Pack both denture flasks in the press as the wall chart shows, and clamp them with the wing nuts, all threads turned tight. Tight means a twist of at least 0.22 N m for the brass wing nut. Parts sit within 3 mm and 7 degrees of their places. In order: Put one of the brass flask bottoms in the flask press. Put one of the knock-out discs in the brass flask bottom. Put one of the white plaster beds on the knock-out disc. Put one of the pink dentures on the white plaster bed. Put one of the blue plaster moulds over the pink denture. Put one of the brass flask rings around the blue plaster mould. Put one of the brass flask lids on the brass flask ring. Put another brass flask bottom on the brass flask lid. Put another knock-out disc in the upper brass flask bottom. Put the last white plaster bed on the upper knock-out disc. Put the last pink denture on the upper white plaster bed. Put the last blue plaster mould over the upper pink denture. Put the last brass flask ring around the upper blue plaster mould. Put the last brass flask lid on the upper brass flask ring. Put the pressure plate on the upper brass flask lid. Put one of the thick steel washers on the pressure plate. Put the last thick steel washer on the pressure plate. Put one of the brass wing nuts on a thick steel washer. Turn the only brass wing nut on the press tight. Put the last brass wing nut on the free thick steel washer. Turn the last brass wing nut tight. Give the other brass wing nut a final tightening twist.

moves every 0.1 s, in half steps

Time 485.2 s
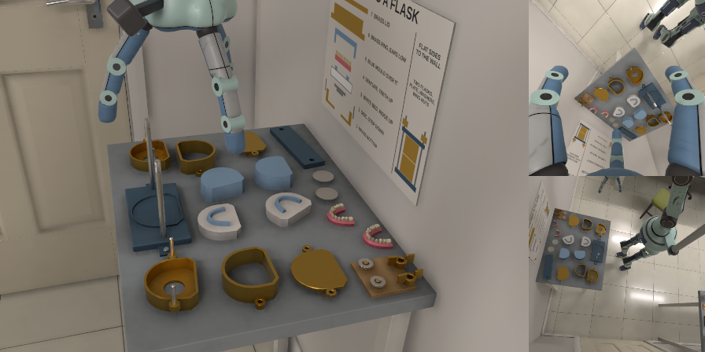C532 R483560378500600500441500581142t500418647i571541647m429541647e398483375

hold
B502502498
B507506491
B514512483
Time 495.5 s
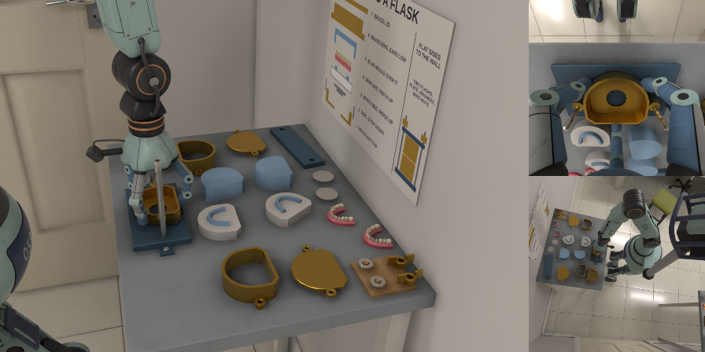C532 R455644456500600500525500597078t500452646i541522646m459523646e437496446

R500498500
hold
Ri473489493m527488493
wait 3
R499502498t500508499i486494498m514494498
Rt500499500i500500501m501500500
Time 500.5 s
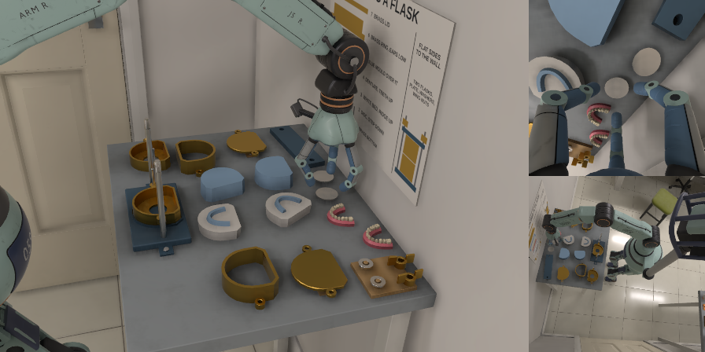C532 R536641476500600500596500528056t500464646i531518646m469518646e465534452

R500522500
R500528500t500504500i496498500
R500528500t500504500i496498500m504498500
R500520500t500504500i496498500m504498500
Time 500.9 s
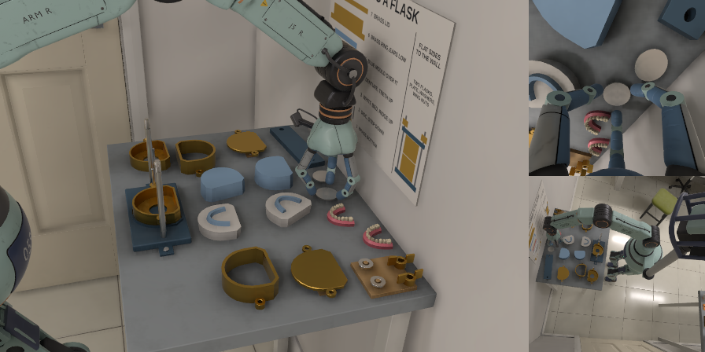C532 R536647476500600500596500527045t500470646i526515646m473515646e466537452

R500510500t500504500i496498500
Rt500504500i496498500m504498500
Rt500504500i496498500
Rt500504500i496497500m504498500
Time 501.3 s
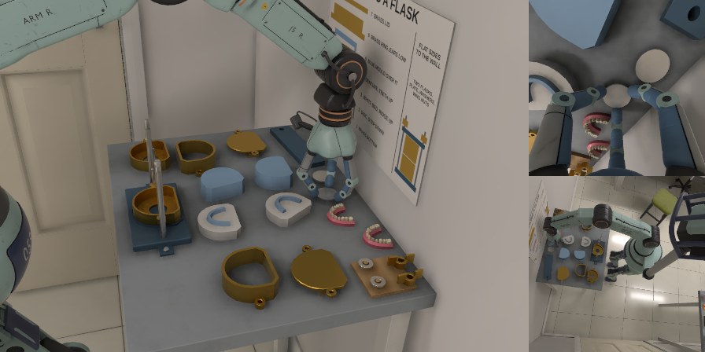C532 R536647476500600500596500527035t500475646i522513647m477513646e466538452

Rt500504500i496497500
Rt500499500i501500500m504498500
Rm504498500
Rm504498500
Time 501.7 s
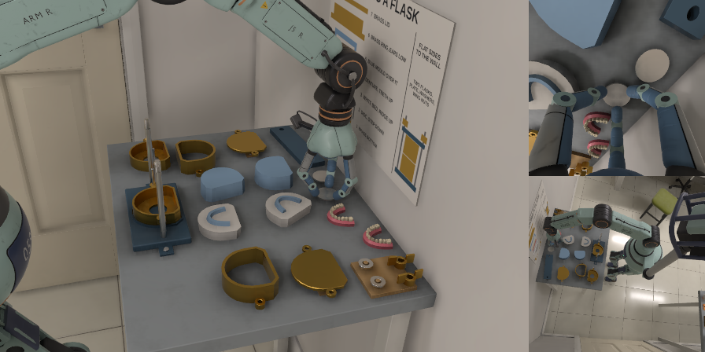C532 R536647476500600500596500527033t500475646i522512647m480512646e466538452

Rm504497500
Rm504497500
Rm504497500
Rm505498500
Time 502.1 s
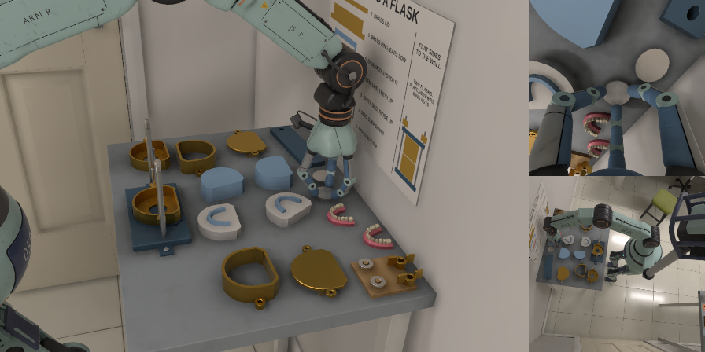C532 R536647476500600500596500527031t500474646i523513647m483509647e466538452

Rm505498500
Rm505498500
Rm505497500
Rm503498500
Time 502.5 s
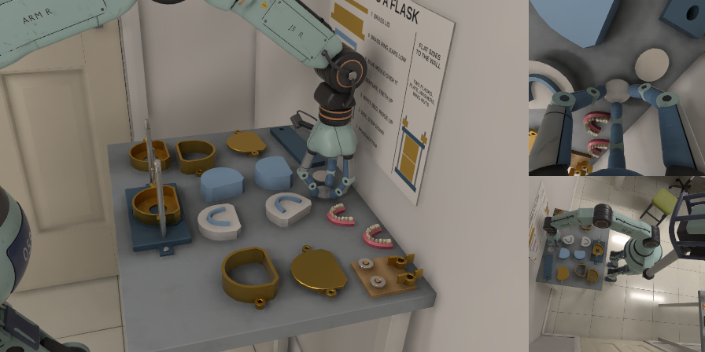C532 R536647476500600500596500527029t500474646i523513647m487507648e466538452

Rt500503499i495498498m505498497
Rt500506498i491495497m509496495
Rt500508497i487493495m511494493
hold
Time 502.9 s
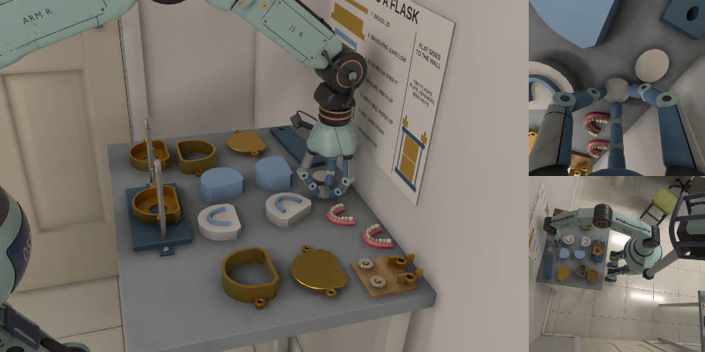C532 R536647476500600500596500527028t500475646i523513647m487506647e466538452

R499500498
R494482499
R485460497
R454448488
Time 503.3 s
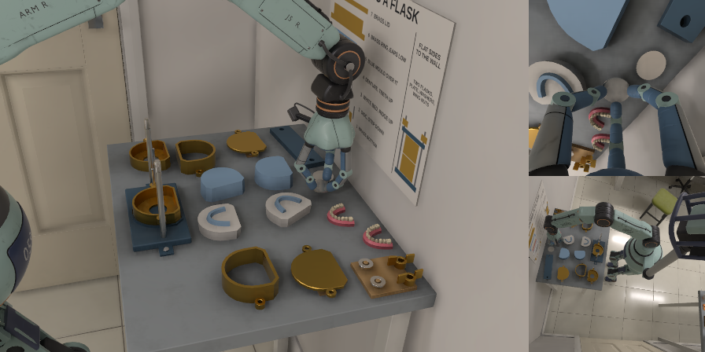C532 R533641476500600500596500527028t500475646i522513647m487506646e465533452

R423448480
R400454475500498500500
R391462472
R387468470500498503500
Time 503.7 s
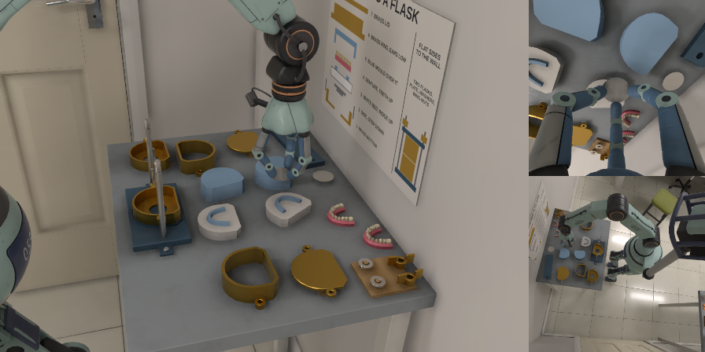C532 R511632470501600500596499528028t500475646i522513647m487506646e453512448

R387474470
R385476472
R385478472498498501500
R384482470
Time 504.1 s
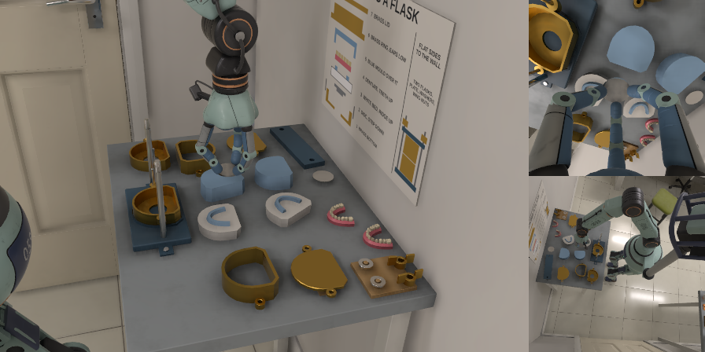C532 R486627464501600500596499529028t500475646i522513647m487506646e438497444

R384488470500498503500
R384498470
R389510471
R412530476
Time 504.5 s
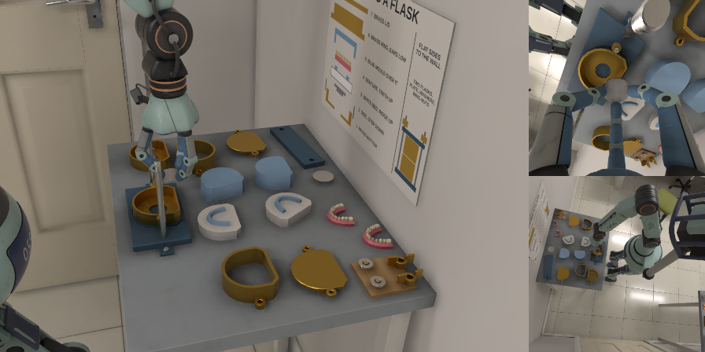C532 R462628457501600500595499530028t500475646i522513647m487506646e426488440

R439544485498498501500
R471542493
R490530498
R497516500
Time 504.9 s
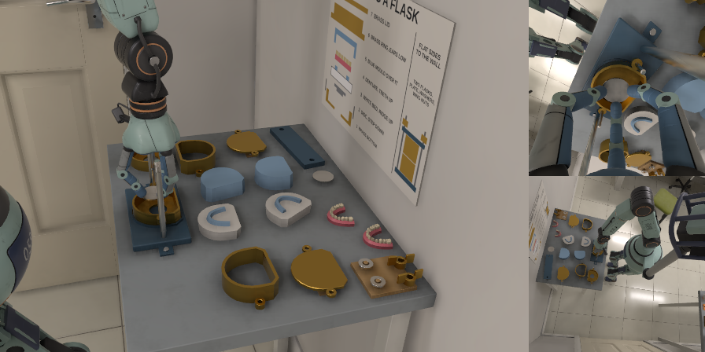C532 R456636456500600499595500531028t500475646i522513647m487506646e430491442

hold
hold
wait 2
R504500499
R507502497501500502500
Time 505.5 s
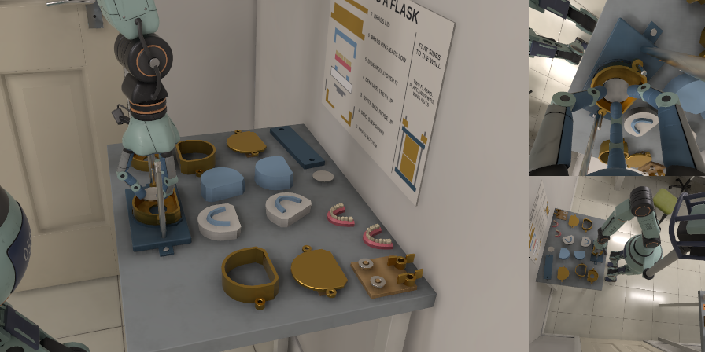C532 R456636456500600499595500531028t500475646i522513647m487506646e430491443

R509502495
R509504495
R505506496
R502510499
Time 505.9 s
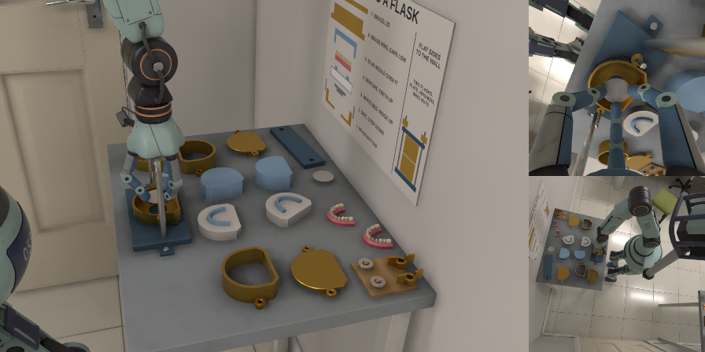C532 R458637455499600500595501531028t500475646i522513647m487506647e432492442

R500512500
R500510500
R500510500
R500510500502500499500
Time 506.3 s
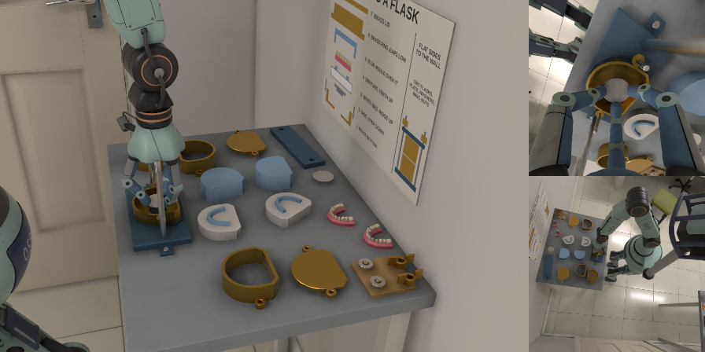C532 R458639455499600500595501531028t500475646i522513647m487506646e434494443

R500512500
R500510500
R500506500
R500504500
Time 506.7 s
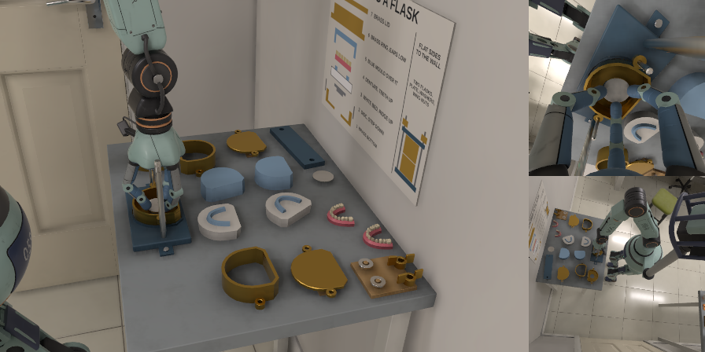C532 R458642455500600501595500531028t500475646i522513647m487506646e436495444

R500504500
hold
R498502501
R498504501
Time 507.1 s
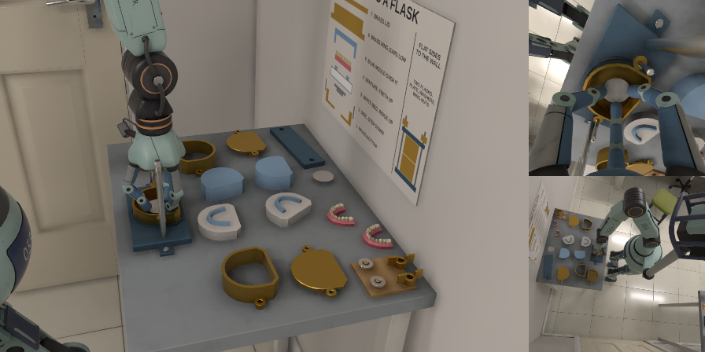C532 R458642455500600501595500531028t500475646i522513647m487506646e436496444

R499504498
hold
R500502500
R500504500
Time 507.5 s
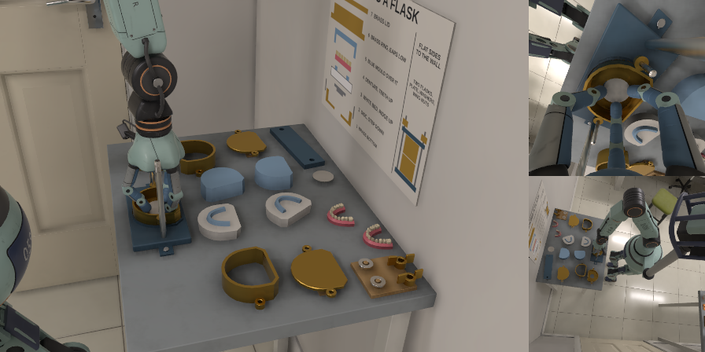C532 R458643455500600501595500531028t500475646i522513647m487506647e437496444

R500506500
hold
R500500500
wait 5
Ri489494496m510496495
R498502501t500505498i493496497m503500497
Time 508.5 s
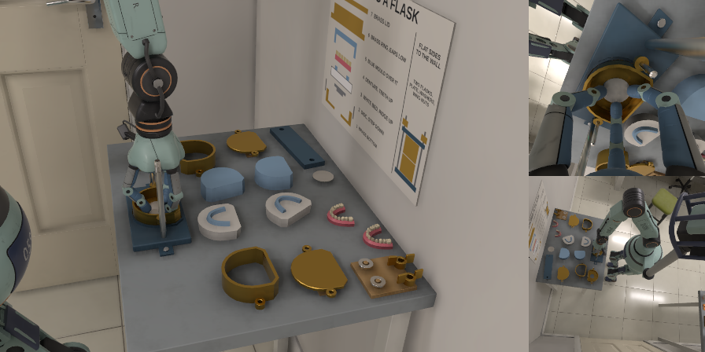C532 R458643455500600501595500531028t500475646i522513647m487506646e437496445

R495502504t500501500i498499499m494505500
R494500505t500499501i501500500m490507501
R494498505m490507501
R494496505t500498501m492505501
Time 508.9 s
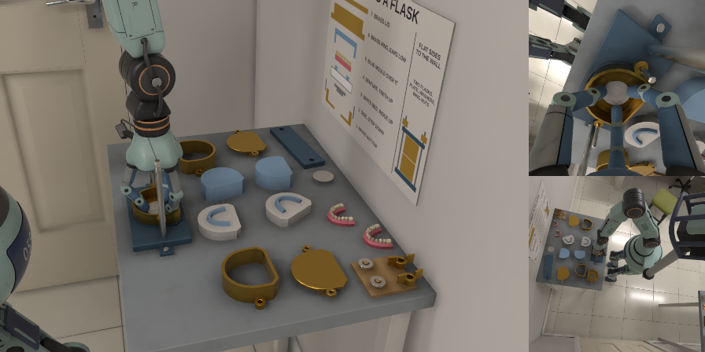C532 R457643456500600501595500531033t500474647i522513646m481511646e437496445

R497490503t500499500m494504500
R500482500m497501500
R499472498m500499500
R500462500m502499500
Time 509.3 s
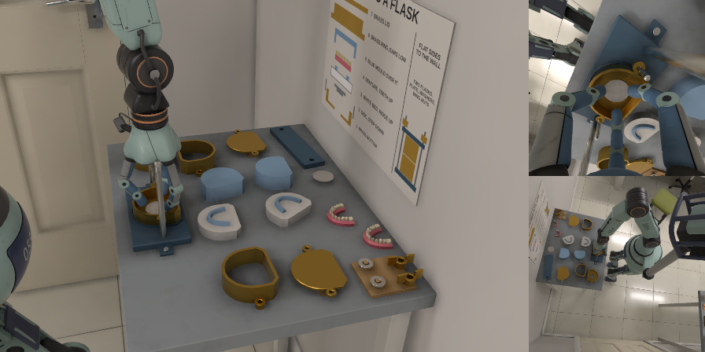C532 R456639456500600501595500531038t500474647i523513647m475514646e433493444

R500464500
R500470500
R500480500
R500490500
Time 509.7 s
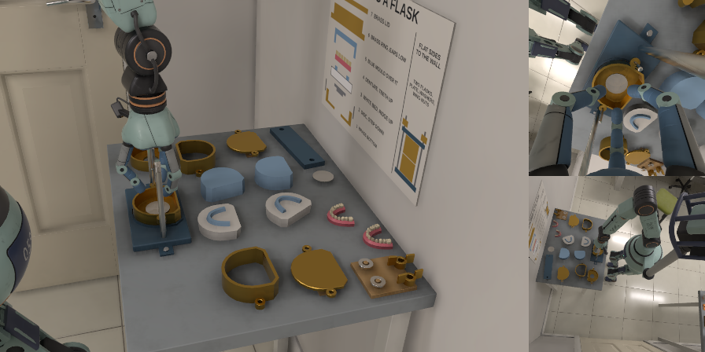C532 R456632456500600501595500531037t500474647i523513647m477513646e427489441

R500496500
hold
hold
hold
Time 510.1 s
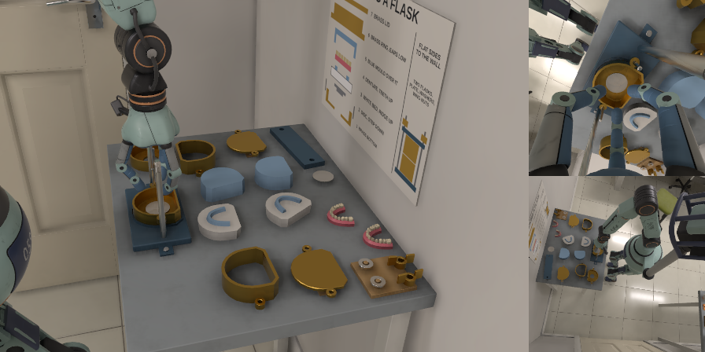C532 R456632456500600501595500531037t500474647i523513647m477513646e427489441

R514486502t500488500i510506500m490506500
R532474505t500476500i521512500m479512500
R560476508500502500500t500477500i520512500m479512500
R586488508m486508500
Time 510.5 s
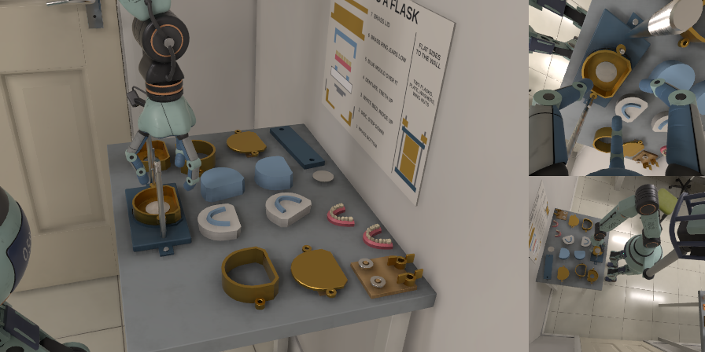C532 R466628457500600501595500530080t500451647i541523647m459524647e426488440

R603500510
R607508512497502500500
R610512512
R611516511
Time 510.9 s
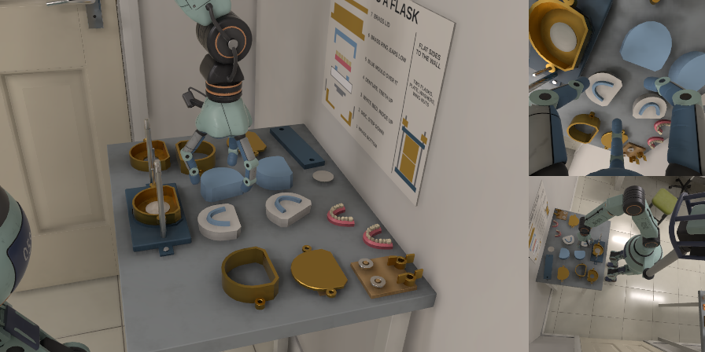C532 R489629460499600500596501529087t500448647i544526647m455526647e438496442

R608518511
R604520511500502497500
R591522511
R573524508
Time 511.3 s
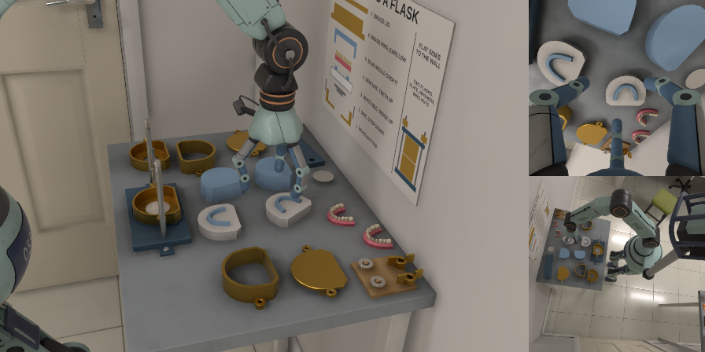C532 R510634462499600500596501528087t500448647i544526647m455526647e451508444

R544524503
R517522502
R503512500
hold
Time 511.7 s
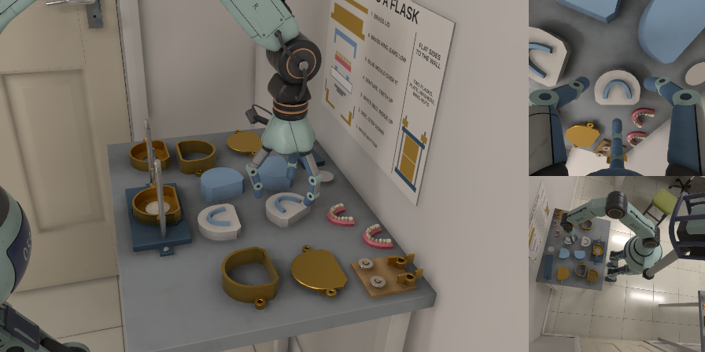C532 R515638462500600500596500528087t500448647i544526647m455526647e455514445

hold
hold
hold
R500510503t500505500i496498500m504497500
R500520503
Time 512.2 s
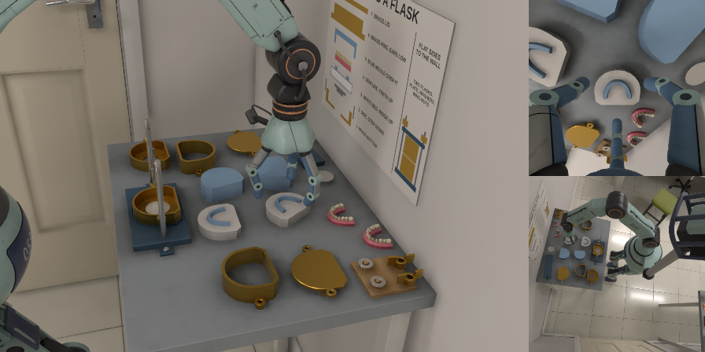C532 R514638462500600500596500528086t500449647i544525647m456526647e455514445

R500526500t500505500i496498500m504497500
R500528500t500505500i496497500m504498500
R500520500t500505500i496497500m505498500
R500510500t500505500i496497500m505498500
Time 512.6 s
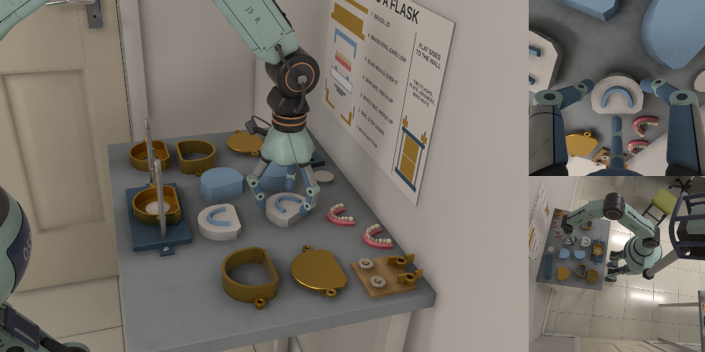C532 R514644462500600500596500528073t500456647i539522647m461523647e457517445

Rt500505500i495498500m504497500
Rt500505500i495498500m504497500
Rt500500499i499500500m504497500
Rt500504499i495497499m505497499
Rt500506498i493496498m507496498
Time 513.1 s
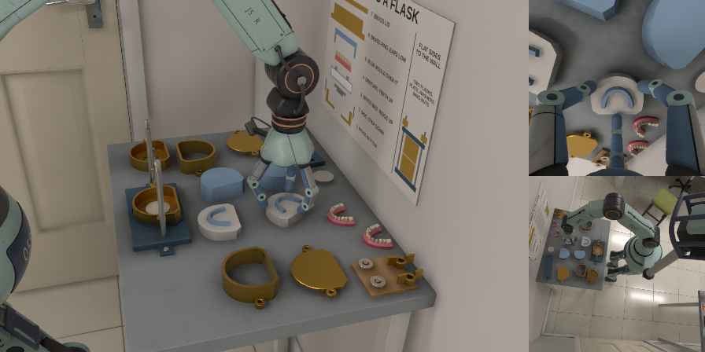C532 R514644462500600500596500528065t500459646i536521647m465520647e457517445

Rt500507499i492495498m507496498
Rt500507499i492495498m508496498
Rt500506499i491495498m509496498
Ri490494498m510495498
Rt500507498i489494497m511494497
Rt500508498i487493497m512493497
Rt500509498i486492496m513493496
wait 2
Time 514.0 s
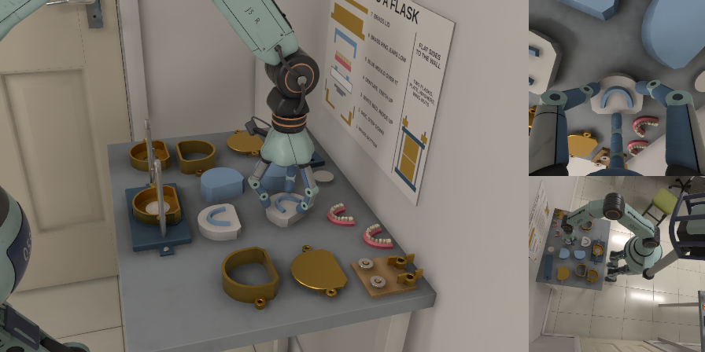C532 R514644462500600500596500528058t500464646i533519646m467518646e457517445

R492480499500498500500
R479458499500490500500
R451440496500476500500
R421436491500462500500
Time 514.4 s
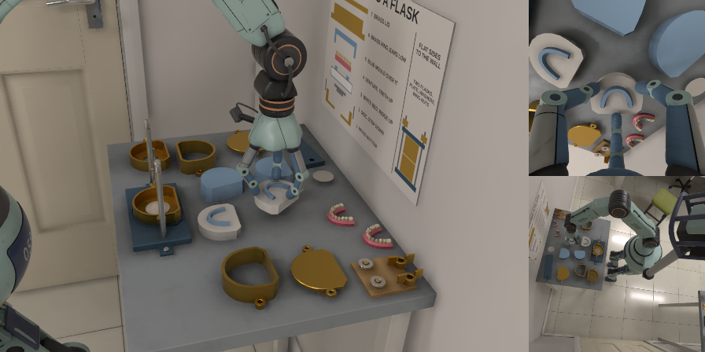C532 R507634462501600500592500540058t500464646i533519646m467518646e452510444

R404434489500452500500
R396436489498448501500
R392438487500446503500
R390440488500446503500
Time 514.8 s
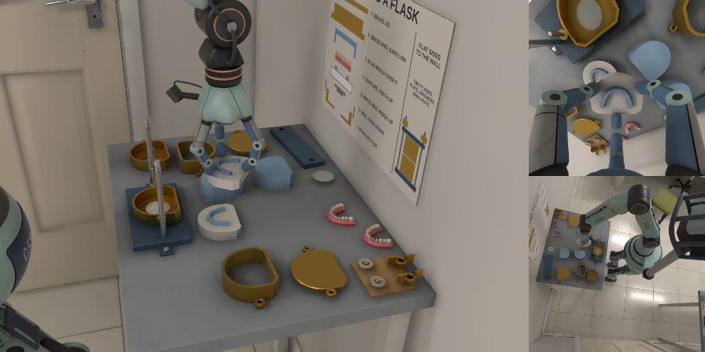C532 R484621459501600500569499572058t500464646i533519646m467518646e434493440

R388446488498444501500
R385460487498442501500
R390500488500446503500
R404540489500454503500
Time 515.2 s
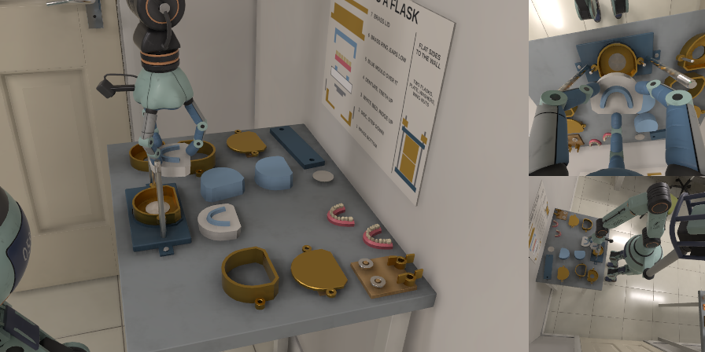C532 R460617457501600500535500594058t500464646i533519646m467518646e416483435

R441566493500470503500
R473572498500486503500
R492558499
R497536500500498500500
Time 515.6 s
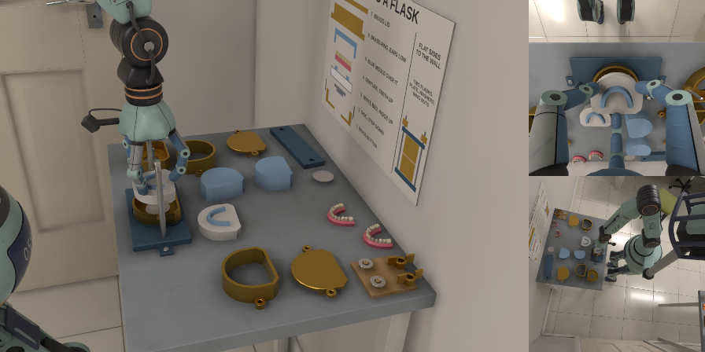C532 R454631456499600500525500597058t500464646i533519646m467518646e424487440

R499516498
hold
R500498500
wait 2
R500502500
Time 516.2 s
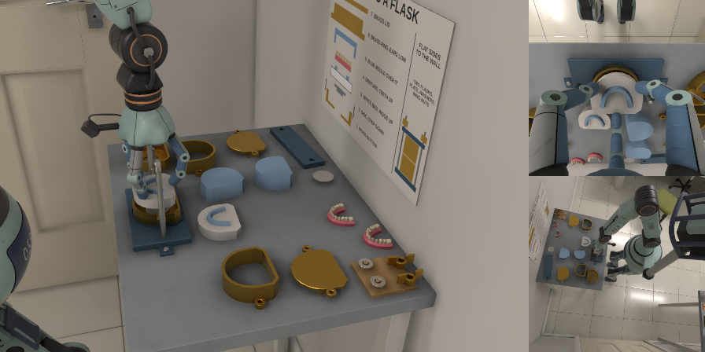C532 R454632456500600500524500597058t500464646i533519646m467518646e426488441

R502506499
R503508497
R503510497
R500510500
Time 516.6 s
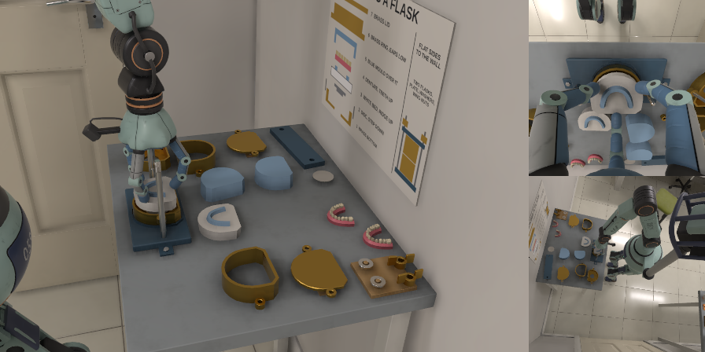C532 R455634456500600500524500597058t500464646i533519646m467518646e428489442

R500510500
R500510500
R500510500
R500510500
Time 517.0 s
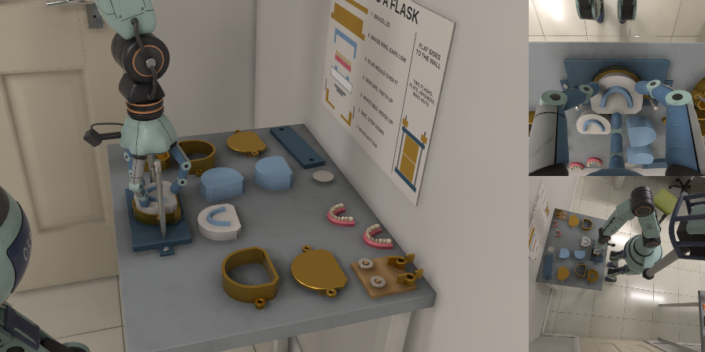C532 R455636456500600500524500597058t500464646i533519646m467518646e430491443

R500510500
R500510500
R500508500
R500508500
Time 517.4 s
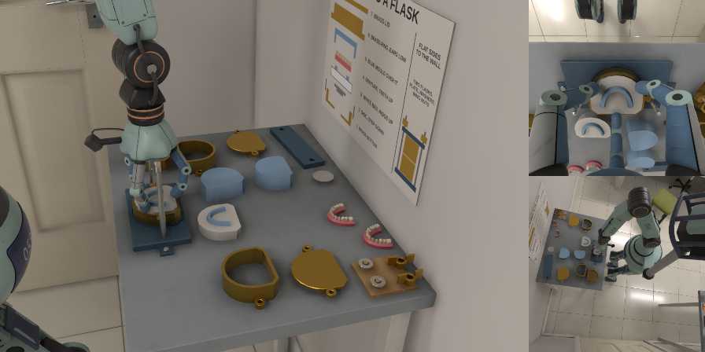C532 R455638456500600500524500597058t500464646i533519646m467518646e432492444

R500510500
R500498500
hold
R500500500
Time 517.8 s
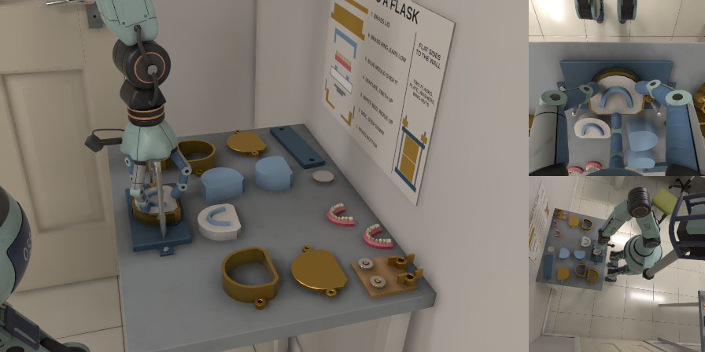C532 R455639456500600500524500597058t500464646i533519646m467518646e432493444

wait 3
R500500500
R500502500t500506499i490495498m510496498
Rt500498500i498499500m501500500
R500498500t500493501i504503501m495504501
R500494500t500491501i506504501m494505501
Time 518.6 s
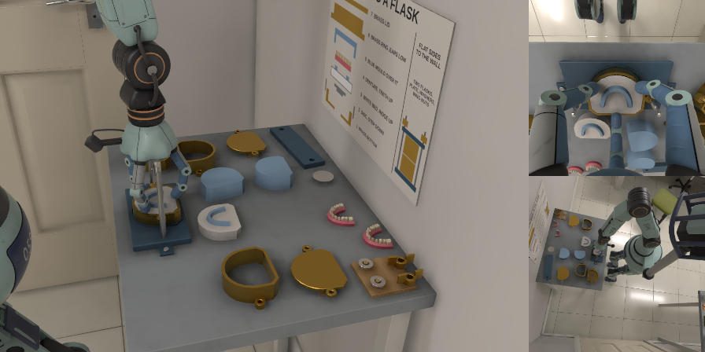C532 R455639456500600500524500597060t500462646i533519646m467518646e432493444

R500488500t500493500m494504500
R500480500t500497500i503502500
R500472500
R499472498
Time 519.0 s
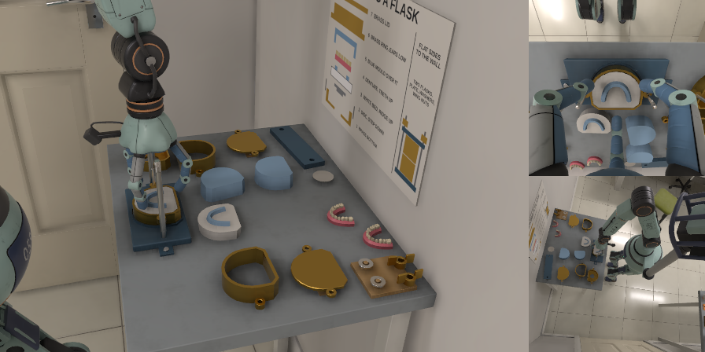C532 R455634456500600500524500597074t500455647i539522647m461522646e428490442

R499478498
R500486500
R501492502
hold
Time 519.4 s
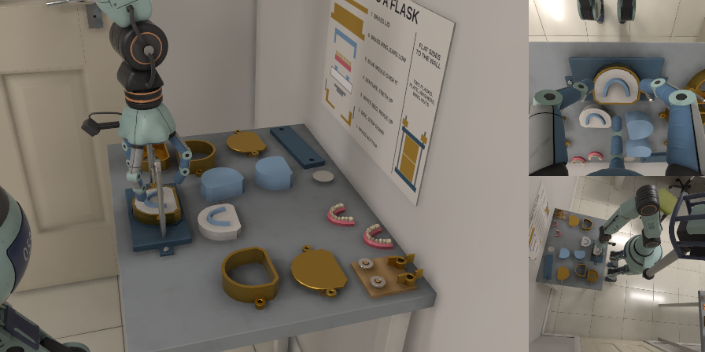C532 R455631456500600500524500597074t500455647i539522647m461522646e425488440

hold
hold
R502478499t500512500i490494500m510494500
R504454499
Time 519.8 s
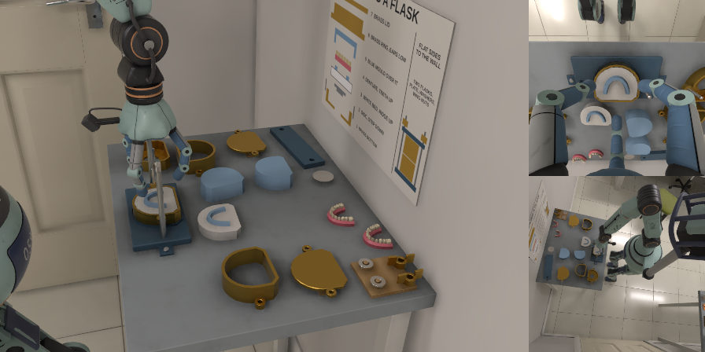C532 R455627456500600500524500597063t500461647i535520647m465520647e423487439

R516428500t500513500i489494500m510494500
R533416499t500511500i489494500m510494500
R562426501t500506500i495497500m504498500
R589448503t500505500i495497500m504498500
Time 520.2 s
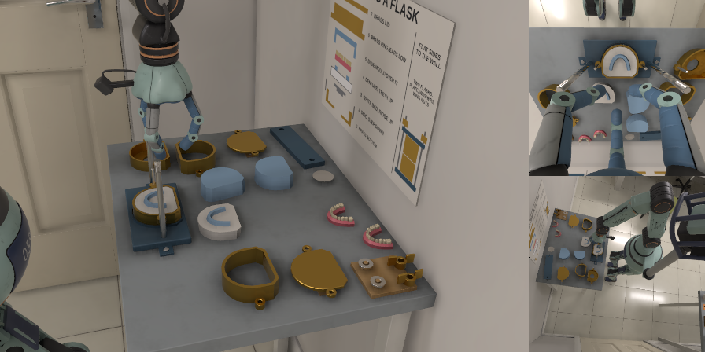C532 R465611456500600500524500597040t500473647i524514647m475515647e413482434

R607482502t500503499i497498499m502499499
R611510501t500506498i493496497m507496498
R609530502t500502499i498499499m502499499
R609542502500502497500t500504498i495497498m505497498
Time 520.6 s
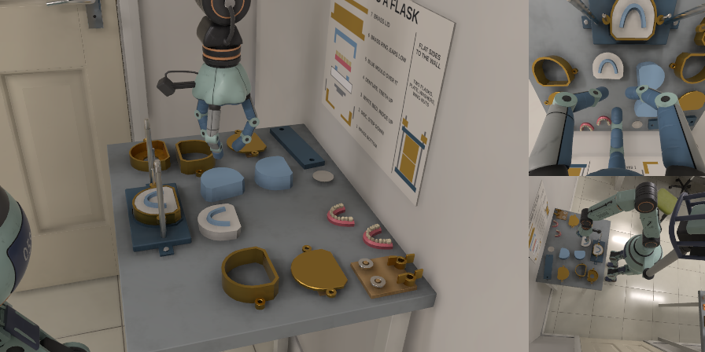C532 R489614456499600500524500597030t500478646i520511645m479512645e428489437

R607548502t500497501i502501501m499500501
R605550500
R605550503i503502502
R605552503
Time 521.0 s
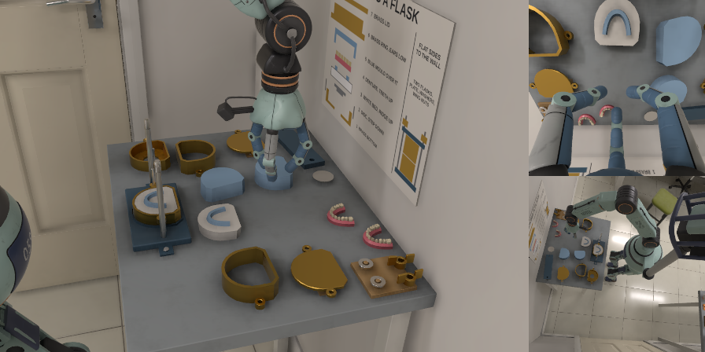C532 R512625456499600500525500597034t500475646i521512646m478512646e446503440

R602552503
R598554501
R588552501
R568546502
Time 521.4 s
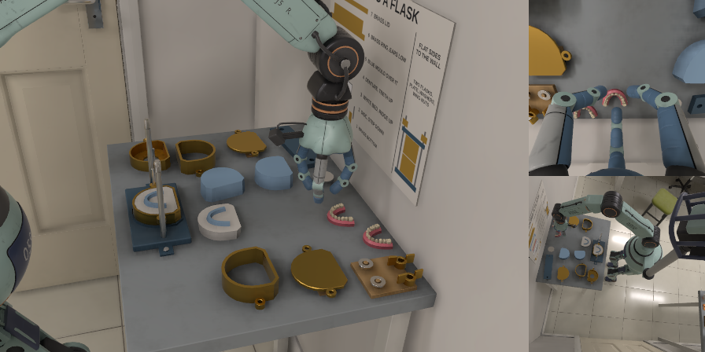C532 R532635456499600500525500597034t500475646i522513647m478512646e461521441

R540536502
R517526502
R506514501
hold
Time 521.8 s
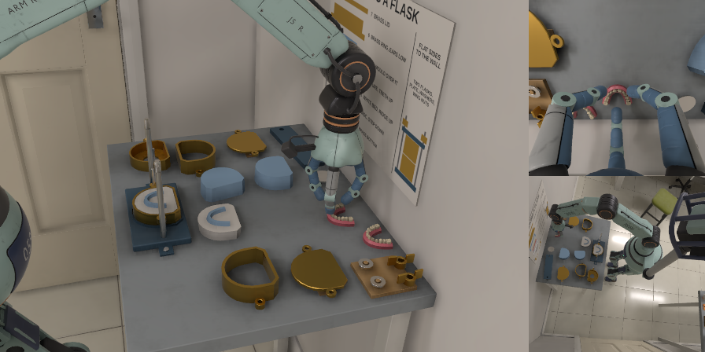C532 R536640457500600500525500597034t500475646i522513647m478512646e465528442

hold
hold
hold
R498512501t500505500i495497500m504498500
R498522501498500501500
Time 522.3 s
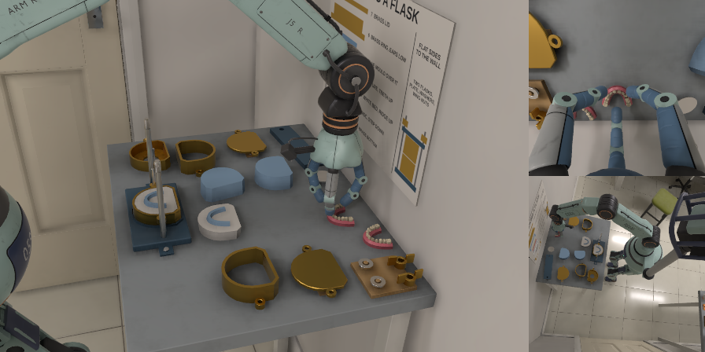C532 R535642457500600500525500597030t500477647i520512647m480511646e465528442

R500528500t500505500i495497500m504498500
R500530500t500505500i495497499m504498500
R500522500t500505500i495497499m504498500
R500512500t500505500i495497500m504498500
